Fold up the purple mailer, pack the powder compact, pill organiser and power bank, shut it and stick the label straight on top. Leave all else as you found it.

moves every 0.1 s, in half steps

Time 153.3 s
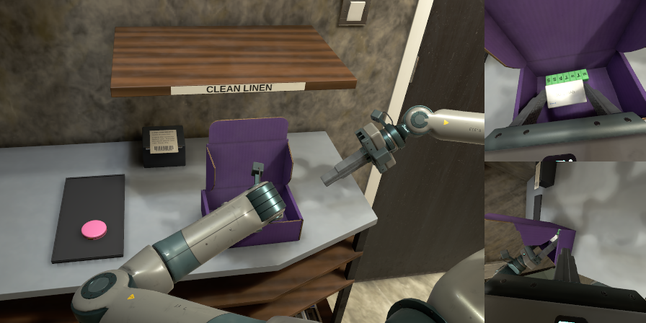C536 R563675485421558480557581515000e695627468 L512696469487577563598500521095e459655370

L501498489491500498497
L503496481483500496500
L503498481474500494500
L502504485470500495500
L502506491469500493500
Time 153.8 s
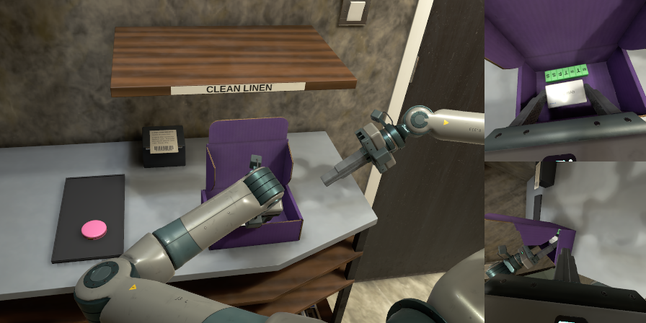C536 R563675485421558480557581515000e695627468 L512697467489586550598500521095e459652373

L502508493467500494505
L501504496476500496500
hold
hold
hold
hold
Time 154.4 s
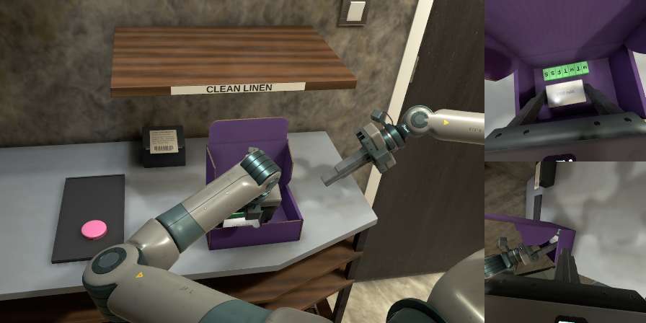C536 R563675485421558480557581515000e695627468 L513698466492592538598500521100e462649378

L501466498502500500500
L501430496504500499500e492462508
L501394496
L501384487
L503398464
